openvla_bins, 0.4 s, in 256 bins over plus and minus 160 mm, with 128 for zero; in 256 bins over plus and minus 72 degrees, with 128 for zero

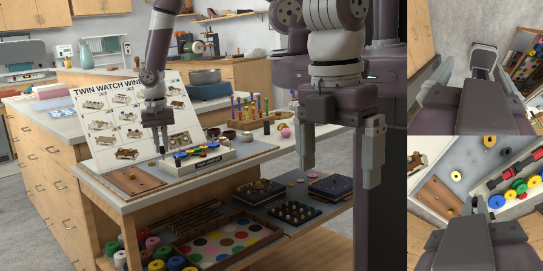R -128 37 1137, 10 96 27, 98 -14 12, 14. L 191 48 530, 11 96 26, -60 -15 79, 94. Base. Camera 401, -10 -96 -26

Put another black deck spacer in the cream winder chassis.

129 142 132 128 128 128 0 128 128 128 128 128 128 255 128 128 128
